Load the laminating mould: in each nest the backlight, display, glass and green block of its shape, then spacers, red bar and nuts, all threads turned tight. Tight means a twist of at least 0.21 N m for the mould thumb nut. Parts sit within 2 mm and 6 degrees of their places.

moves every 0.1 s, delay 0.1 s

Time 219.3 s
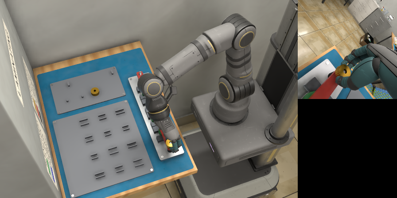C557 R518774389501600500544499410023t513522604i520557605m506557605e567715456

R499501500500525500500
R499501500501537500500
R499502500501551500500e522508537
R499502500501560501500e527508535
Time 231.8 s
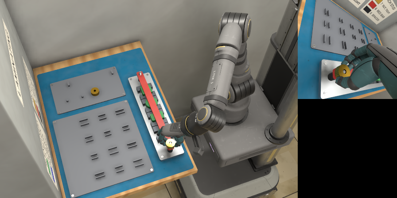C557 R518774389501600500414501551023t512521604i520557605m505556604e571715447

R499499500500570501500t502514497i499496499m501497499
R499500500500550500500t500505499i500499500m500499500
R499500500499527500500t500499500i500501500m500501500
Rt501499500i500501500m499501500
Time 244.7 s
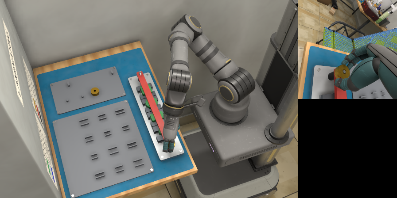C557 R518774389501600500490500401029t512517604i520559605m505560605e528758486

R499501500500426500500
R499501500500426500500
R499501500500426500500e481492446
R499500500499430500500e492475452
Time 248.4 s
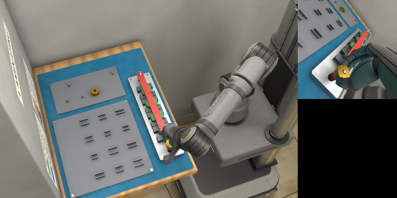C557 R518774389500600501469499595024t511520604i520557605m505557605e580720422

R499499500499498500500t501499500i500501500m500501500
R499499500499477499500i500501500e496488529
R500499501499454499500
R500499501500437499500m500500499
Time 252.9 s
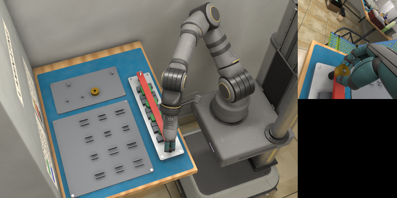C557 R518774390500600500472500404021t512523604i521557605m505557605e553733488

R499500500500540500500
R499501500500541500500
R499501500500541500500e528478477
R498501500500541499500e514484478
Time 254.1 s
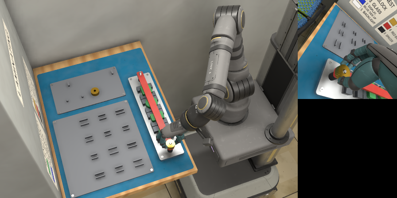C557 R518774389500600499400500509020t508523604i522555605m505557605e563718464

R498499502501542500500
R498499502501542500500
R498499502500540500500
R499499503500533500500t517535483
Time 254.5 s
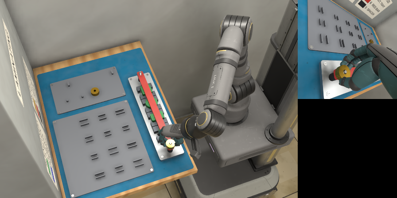C557 R518774389500600500415500552019t504524603i522554605m506557605e570715448

R499500501500500500500
Rt521535483
hold
hold
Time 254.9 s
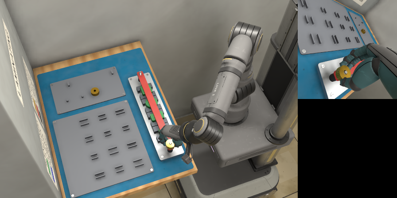C557 R518774389499600500418500558019t505523603i522554605m505557605e570715448

Rt520536481i496486494
hold
hold
R499500500500500500500
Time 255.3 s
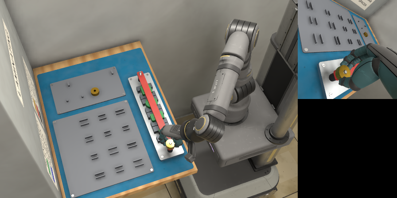C557 R518774389499600500417500556020t506523604i521554605m505557605e570715448

Rt521536481
hold
hold
R498500501500497499500t516531487i497487496m499485494
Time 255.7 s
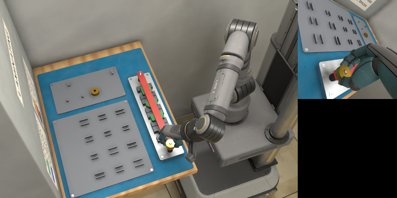C557 R518774389499600500417499556020t507523604i521554605m505557605e569715449

R498500501500492499500t507512497i498495499m500494498
R499500501500490499500t500499500i500501500m500501500
R499500501500490499500
R499500501500493499500t500499500i500502500m500502500
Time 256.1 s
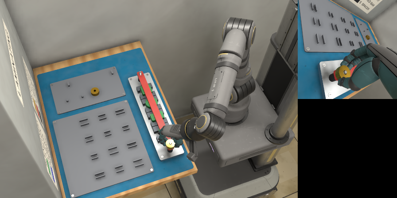C557 R518774389499600499413499549023t507521604i521555605m505558605e567715453

R499499501500491499500t501499500i500502500m500502500
R499499501500477499500t501496499i500506500m500505500
R500498501500458500500t504493500i500507500m500506500e471516549
R500498501500444500500t505494500i499505500m500504500
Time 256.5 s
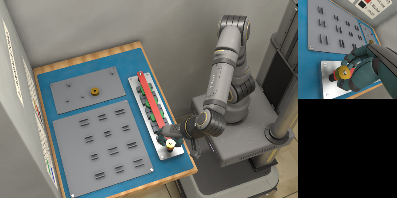C557 R518774389500600500406500533030t508518604i521559605m505562605e561717461

R500496500500438500500t504498500m500501500
R500496500500436500500t502501500
R499497500500439500500
R499498501499456501500
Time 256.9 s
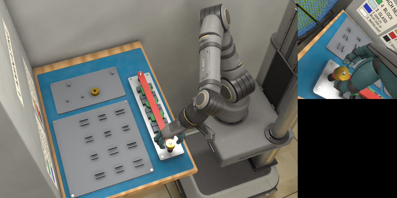C557 R518773389501600500406501465036t512514604i520563605m505564605e548730481

R499499500499475501500
hold
hold
hold
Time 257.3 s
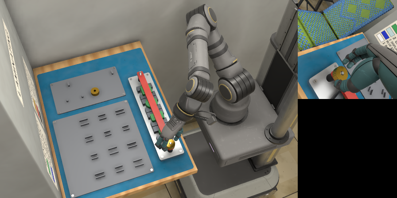C557 R518773389499600499421499439036t512515604i520563605m505564605e545736485

hold
R499494501
R497488504
R487485513500502499500
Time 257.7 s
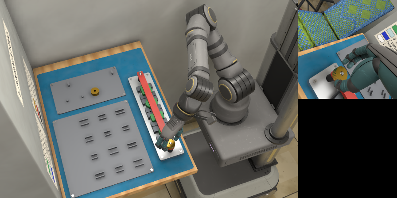C557 R517772389499600499421499439036t512515604i520563605m505564605e545736485

R475486523500504499500
R462491534500506499500
R455495541501507500500
R451498544501507500500
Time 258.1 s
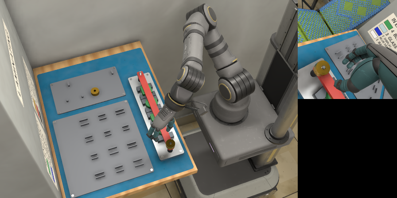C557 R507768398500600499418500443036t512515604i520563605m505564605e546739490

R450500545501507500500
R450500546500507500500
R450500547500507500500e502515513
R450500546500507501500e500513510
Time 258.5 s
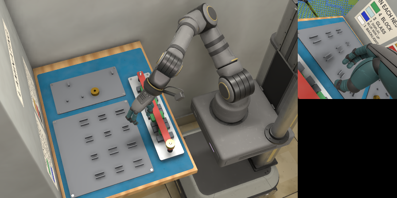C557 R491768413501600499414500450036t512515604i520563605m505564605e547744495

R450500546501508501500e498511506
R450500546501508500500e496509504
R450500546501508500500e494508501
R450500546500507500500e491507499
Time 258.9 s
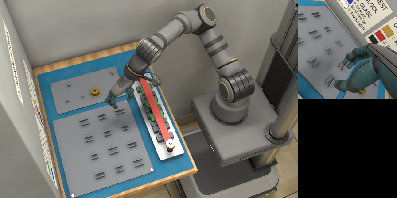C557 R475768428501600500410501457036t512515604i520563605m505564605e546748497

R450501545500507501500e489507497
R450503545500507501500e488507496
R453508543501507501500e486508495
R465521533501506500500e489512499
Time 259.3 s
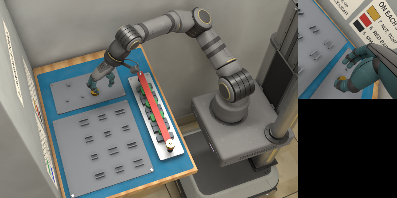C557 R458769443501600500407500465036t512515604i520563605m505564605e542750496

R479533520
R491535509
R497529503
R499517500
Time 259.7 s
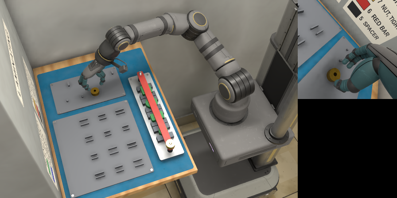C557 R453779448501600500405501468036t512515604i520563605m505564605e541754497

hold
hold
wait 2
R500503499
R499507499
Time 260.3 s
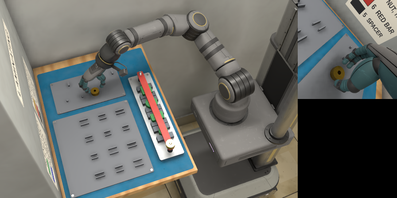C557 R453781448501600500405501468036t512515604i520563605m505564605e541755498

R499510499
R499511500
R500509500
R500506500
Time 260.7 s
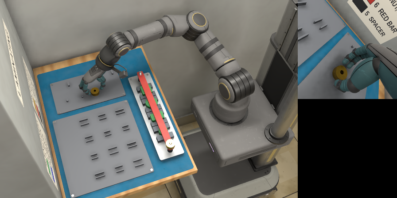C557 R453784448501600500405501467036t512515604i520563605m505564605e541756498

hold
hold
hold
Rt501504500i500496500m500496500
hold
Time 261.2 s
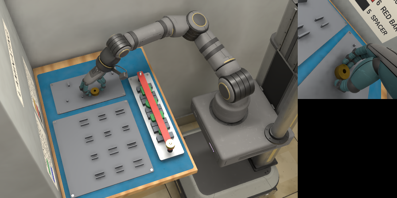C557 R453785448501600500405501468036t512515604i520563605m505564605e541756498

Rt501504500m500496500
Rt500503500i500496500m500496500
Rt500503500m500496500
Ri500501500m500496500
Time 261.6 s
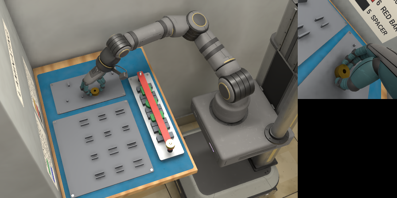C557 R453785448501600500405501467027t513519604i520558605m505559605e541756498

Rt500501500i499500500m501500500
Rt501507499i499497500m500498499
Rt501511498i499495499m500496498
Rt501508499m500497499
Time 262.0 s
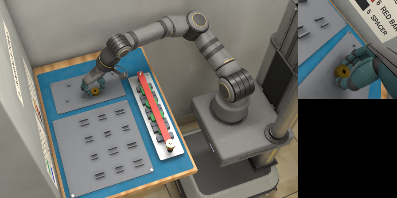C557 R453785448501600500405501468025t513520604i520558605m505558605e541756498

Rt501508498i500495499m500495499
hold
Rt500509498
Ri499495499
hold
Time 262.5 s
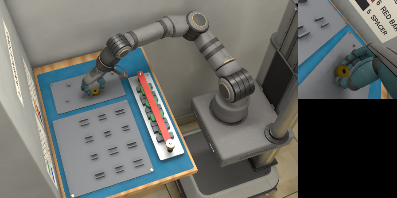C557 R453785448501600500405501467024t513521604i520557605m506557605e541756498

Rt501510498
R500499500
R500495500t501511498i500495499
R500488500500499501500
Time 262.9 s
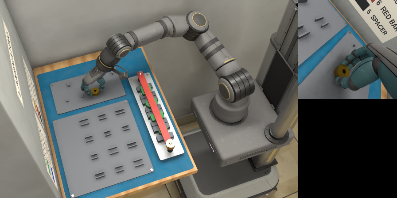C557 R453785448501600500405501468024t513521604i520558605m506557605e541756498

R499476500m500495498
R500465500t501511497i499494499e497491493
R505457501500499500500t501512497m499494498e499489493
R512456503500496500500i499493498
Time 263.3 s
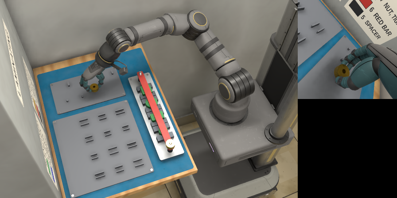C557 R453776448500600500406500467023t513521604i520558605m505557605e541753497

R519466505500490500500
R524479507500483500500m500494498
R528491509500478500500
R532497510500476500500
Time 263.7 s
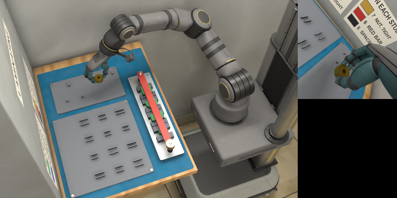C557 R460767450500600500412500453023t513521604i520557605m505557605e544753499

R534499511500476499500
R535499511500476499500e513520516
R536500511500476499500e511520514
R536500511500476500500e511520513
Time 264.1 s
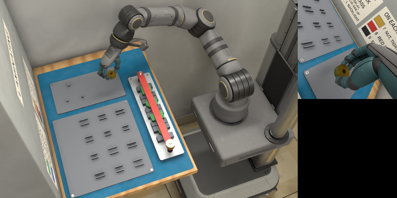C557 R471767453500600500428500431023t513521604i520557605m505557605e549759504

R536500511500476500500e510518511
R535500510500476499500
R531500509500475499500
R527501508500476499500e507508505
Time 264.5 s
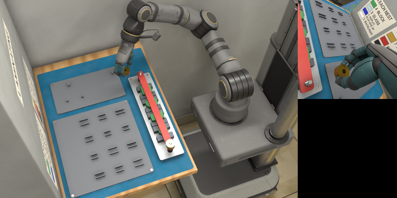C557 R483767457499600500449500414023t513521604i520557605m505557605e552765508

R524502508500479499500e511502505
R523503507500483499500e514497505
R519506506500489499500e518498506
R515509504e516498505
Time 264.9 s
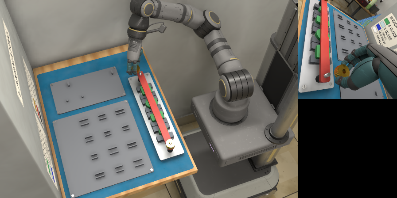C557 R491768460500600500469500405023t513521604i520557605m505557605e556765509

R509508502e513500504
hold
hold
R500500500
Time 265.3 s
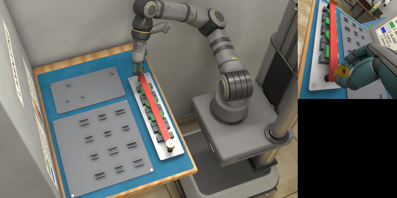C557 R493770460500600500470500404023t513521604i520557605m505557605e559765510

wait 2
R499500500
R498502500
R498504500
R499505500
R499506500
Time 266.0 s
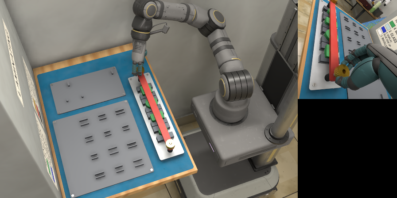C557 R493771460500600500470500405023t513521604i520557605m505557605e559765511

R500506500
R500506500
R500506500
R499505500
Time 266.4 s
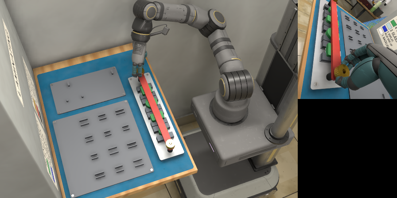C557 R493773460500600500470500405023t513521604i520557605m505557605e560766511

hold
R499502500
hold
hold
R499500500
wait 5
R499500500500521500500t501514496
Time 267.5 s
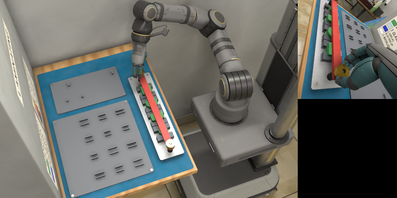C557 R493773460500600500470500405023t513521604i520557605m505557605e560766511

R500500500500543500500t502515496i498492498m500494498
R500500500500560500500e552473501
R500501500500566501500m500493498
R500501500500568501500e550454484
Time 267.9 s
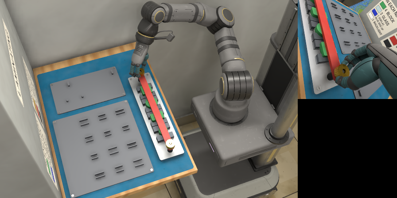C557 R493773460501600501431501427023t513522604i520558605m505557605e574759512

R500501500500568501500
R499501500500568501500
R499501500499568501500
R499501500499568501500
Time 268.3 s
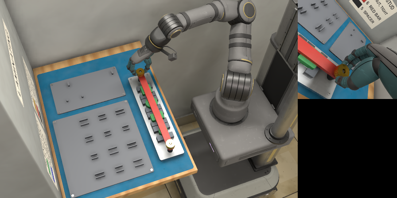C557 R493773460500600501400500496023t514521604i520558605m506557605e586740501

R499501500500568501500
R499501500500568500500
R499501500500568500500
R499501500500569501500
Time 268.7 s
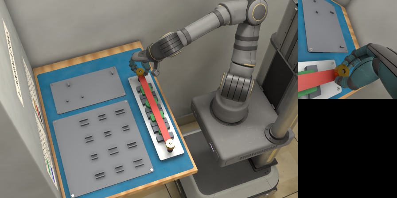C557 R493773460501600500425501566023t514521604i520557605m506556605e582722480

R499501500501569501500
R499501500501569500500t500516496m500495498
R499500500501568500500e462496395
R499500500501568501500
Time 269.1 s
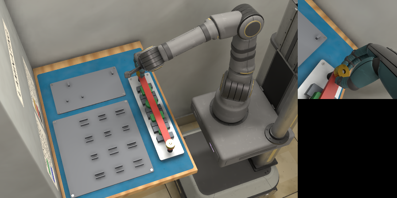C557 R493773460501600500493500600023t513520604i519556605m506556605e571715451

R499501500501564501500t501512497i500495499m500496499e451522420
R498501500500546501500t501504499i500499500m500499500
Rt501500500i500501500m500501500
R499501500499509500500t501499500i500502500
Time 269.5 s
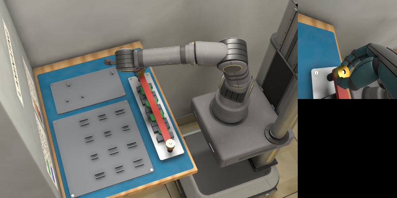C557 R493773460500600501555499584024t511520604i520557605m506556605e558720430

R499501500499498500500t502499500i500502500m500502500
R500500500499477500500t501498500i500502500
R500499501499454500500
R500499500499437500500e547479583
